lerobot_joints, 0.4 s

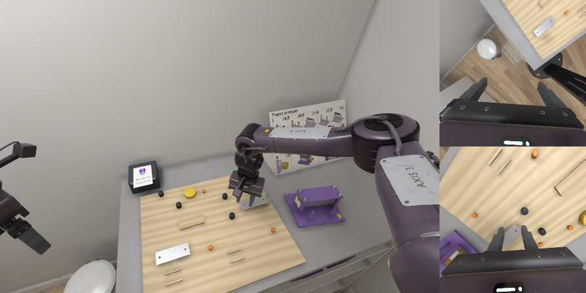R joints 89 40 -113 79 -67 3 -10, 535 -259 106, -1 0 -100, 64 77 -1, 36. L joints 145 46 -139 111 -73 31 98, 453 271 351, 0 0 -100, -71 -70 0, 110. Torso joints 879. Base. Camera 138 -27 740, 73 -25 -64, -32 -95 0
{"right_j1.pos": 88.6, "right_j2.pos": 39.7, "right_j3.pos": -113.0, "right_j4.pos": 79.0, "right_j5.pos": -66.6, "right_j6.pos": 3.3, "right_j7.pos": -10.0, "right_grip.pos": 33, "left_j1.pos": 144.7, "left_j2.pos": 46.4, "left_j3.pos": -139.1, "left_j4.pos": 111.1, "left_j5.pos": -73.1, "left_j6.pos": 30.5, "left_j7.pos": 97.9, "left_grip.pos": 100, "t1.pos": 878.6, "forward.pos": 0.0, "left.pos": 0.0, "turn_left.pos": 0.0}

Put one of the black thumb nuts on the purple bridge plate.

{"right_j1.pos": 83.1, "right_j2.pos": 31.2, "right_j3.pos": -114.3, "right_j4.pos": 71.8, "right_j5.pos": -61.5, "right_j6.pos": 2.5, "right_j7.pos": -16.2, "right_grip.pos": 33, "left_j1.pos": 144.8, "left_j2.pos": 46.5, "left_j3.pos": -139.1, "left_j4.pos": 111.3, "left_j5.pos": -73.1, "left_j6.pos": 30.5, "left_j7.pos": 98.0, "left_grip.pos": 100, "t1.pos": 878.8, "forward.pos": 0.1, "left.pos": 0.0, "turn_left.pos": 0.0}
